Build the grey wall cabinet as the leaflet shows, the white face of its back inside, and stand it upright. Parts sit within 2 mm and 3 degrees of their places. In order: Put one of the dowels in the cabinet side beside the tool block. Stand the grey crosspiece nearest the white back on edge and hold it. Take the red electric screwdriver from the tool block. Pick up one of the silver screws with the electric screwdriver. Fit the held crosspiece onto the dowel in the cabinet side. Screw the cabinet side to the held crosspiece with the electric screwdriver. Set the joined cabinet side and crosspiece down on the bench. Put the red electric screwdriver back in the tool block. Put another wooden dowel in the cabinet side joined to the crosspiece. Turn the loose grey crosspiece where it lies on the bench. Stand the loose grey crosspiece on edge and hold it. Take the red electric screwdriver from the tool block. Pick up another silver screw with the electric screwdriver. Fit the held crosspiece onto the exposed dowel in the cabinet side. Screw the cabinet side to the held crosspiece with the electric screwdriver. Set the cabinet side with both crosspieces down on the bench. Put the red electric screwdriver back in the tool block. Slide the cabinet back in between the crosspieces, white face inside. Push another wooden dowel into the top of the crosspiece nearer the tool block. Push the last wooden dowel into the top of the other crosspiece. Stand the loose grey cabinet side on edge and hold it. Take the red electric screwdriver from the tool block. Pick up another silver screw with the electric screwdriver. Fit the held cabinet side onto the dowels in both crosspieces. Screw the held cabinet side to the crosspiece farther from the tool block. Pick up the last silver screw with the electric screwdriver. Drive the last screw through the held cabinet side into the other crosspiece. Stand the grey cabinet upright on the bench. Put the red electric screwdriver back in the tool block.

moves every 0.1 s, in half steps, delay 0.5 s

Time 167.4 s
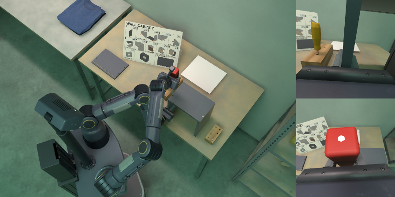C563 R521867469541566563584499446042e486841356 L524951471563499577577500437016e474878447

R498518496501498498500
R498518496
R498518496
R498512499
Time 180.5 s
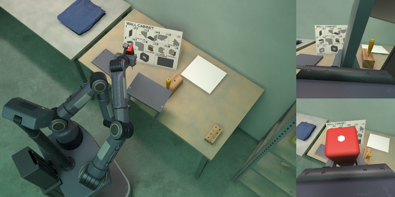C563 R460851496520565574597499474042e452840380 L449930479549502587587507451019e414857457

L455514557498506487500e448526569
L463512560497504489500e442520564
L477510563497504489500e444512553
L489510563498502492500e447510543
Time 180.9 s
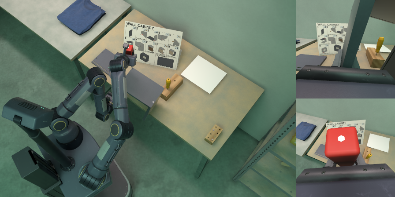C563 R460851496520565574597499474042e452840380 L438935492554501584584506446019e410860466

L504510565499502495500e447508539
L516510565498502496500e444508537
L524506567499504495500e442510536
L529502565500504496500e447512532
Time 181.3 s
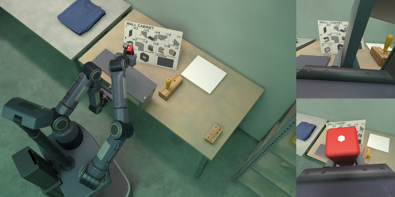C563 R460851496520565574597499474042e452840380 L429939505559500580580504441019e400864478

L527490553504504500500e458504520
L523474536508502507500e464490509
L517452514514502515500e465470501
L511434502520500521500e475454488
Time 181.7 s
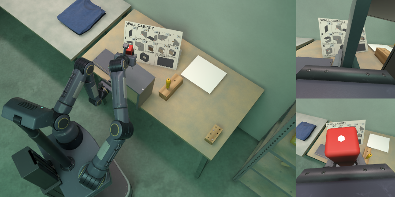C563 R460851496520565574597499474042e452840380 L430943520562500579579502438018e388866487

L508430491524500523500
L509432489522500522500
L509436489522500522500
L511438488522500522500
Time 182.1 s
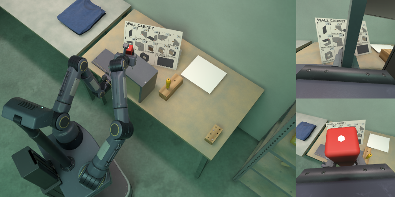C563 R460851497520565574597499474042e452840380 L435942532564500577576507436017e379866491

L513444485521502519500
L513448485521502519500
L516450484520500516500
L517454482520500516500
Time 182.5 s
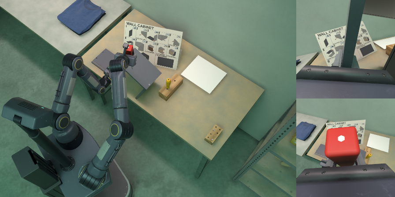C563 R460851496520565574597499474042e452840379 L437929532564500577572535440017e376854486

L521458480522500518500
L521464480521500519500
L522468478521500519500
L520470477519502515500e516486477
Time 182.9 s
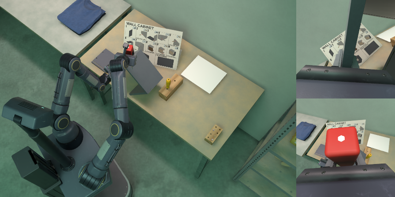C563 R460851496520565574597499474042e452840380 L440919530565502576559562448017e376844479

L513480485510502506500
hold
hold
hold
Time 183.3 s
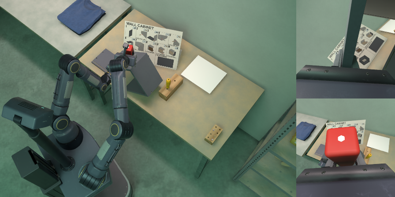C563 R460851496520565574597499474042e452840379 L444912527564501577544582462017e378838472

L510486487509500505500
L520480477518500517500
L528478472522500522500
L528480472523502520500
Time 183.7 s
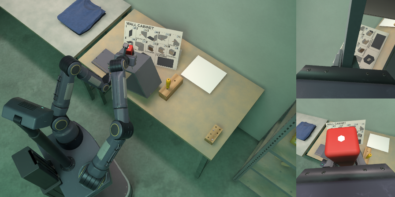C563 R460851496520565574597499474042e452840379 L447909524565501576533590470017e380836468

L527484474523502520500
L527486474522502522500
L528488472524500523500
L527490474525500521500
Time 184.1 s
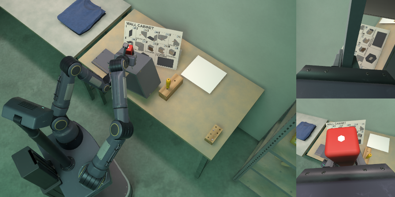C563 R460851496520565574597499474042e452840379 L449908523564502577525594477017e381835466

L528494472524502523500
L527498474524502526500
L527498474524502526500e536506470
L527498474525500524500
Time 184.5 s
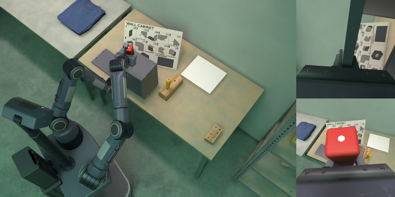C563 R460851496520565574597499474042e452840380 L455906517564502577503600495017e386833461

L525500473525500524500
L524502475525502524500
L523502476526502527500
L522502478526500527500
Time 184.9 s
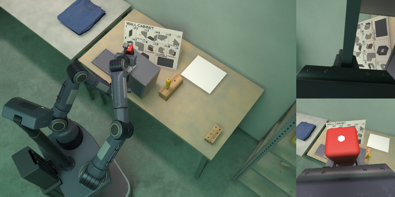C563 R460851496520565574597499474042e452840380 L461906512564502577482598513016e392834456

L520508477526500527500
L520512477528502528500
L518518481529502530500
L517522482529500530500
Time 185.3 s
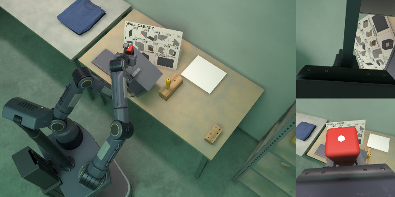C563 R460851496520565574597499474042e452840380 L467908507564502577462588529016e400835449

L514530483530500529500
L514532483530502529500
L512538486529502530500
L509542489529500530500
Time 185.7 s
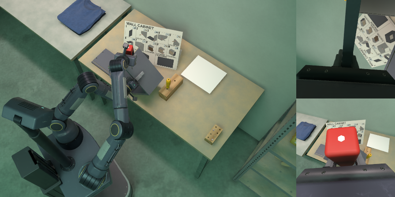C563 R460851496520565574597499474042e452840380 L472911503564502577445572543016e406838443

L506550490530500531500
L505554491529500533500e544562468
L504554493529500533500
L502550492528500528500
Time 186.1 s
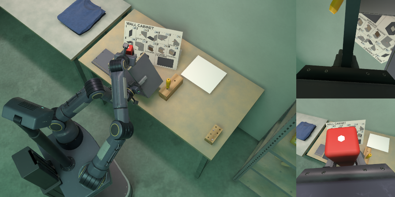C563 R460851496520565574597499474042e452840380 L476919500564501577433549555016e415845438

L501546494522500522500
L500540496518500517500
L500532496514500512500
L498524496
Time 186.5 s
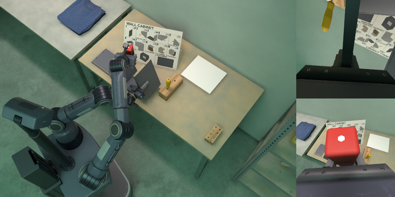C563 R460851496520565574597499474042e452840380 L478931499564502577425523561016e423856432

L497514498
L496508500
hold
hold
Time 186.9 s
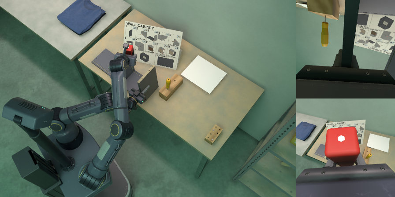C563 R460851496520565574597499474042e452840380 L479943498563502577423505563016e429867430

hold
L498496499503500499534
hold
hold
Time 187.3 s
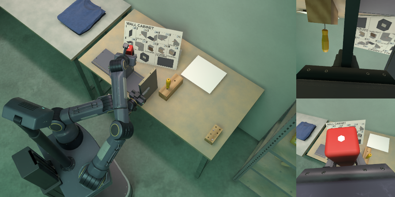C563 R460851496520565574597499474042e452840380 L479947498563502577423501563016e431872429

hold
L499500497503500499500
hold
hold
hold
